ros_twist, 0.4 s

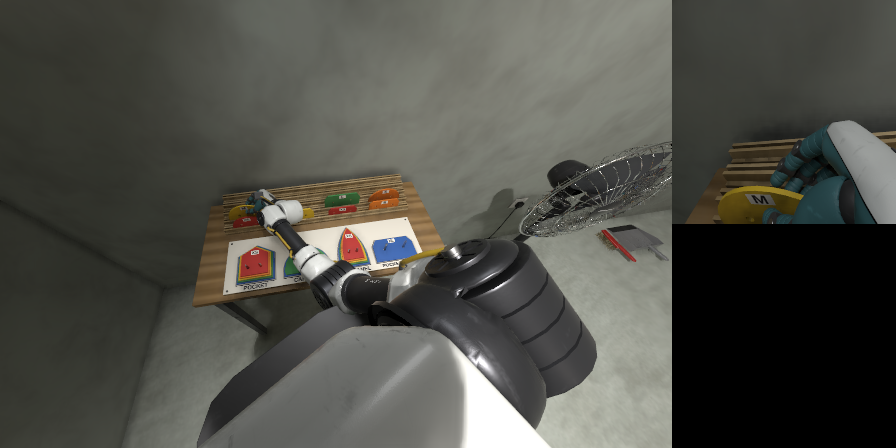R 668 -107 80, 47 67 -57, 84 -54 6, 18, tips 15 30 124, 21 64 126, 4 63 125, -12 64 122, -28 66 109. Base. Head -37 55. Camera 52 -46 727, 46 -35 -82, -60 -80 0

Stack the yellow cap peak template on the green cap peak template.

twist: {linear: {x: 0.000, y: 0.000, z: 0.000}, angular: {x: 0.00, y: 0.00, z: 0.00}}
gripper: {position: 0.009}
thumb: {thumb_x: 0.000, thumb_y: 0.010, thumb_z: 0.000}
index: {index_x: 0.000, index_y: -0.015, index_z: -0.002}
middle: {middle_x: 0.000, middle_y: -0.012, middle_z: 0.000}
ring: {ring_x: -0.001, ring_y: -0.014, ring_z: 0.000}
little: {little_x: 0.000, little_y: -0.013, little_z: 0.000}
cmd_vel: {linear: {x: 0.000, y: 0.000}, angular: {z: 0.000}}
head: {pan: 0.00, tilt: 0.00}
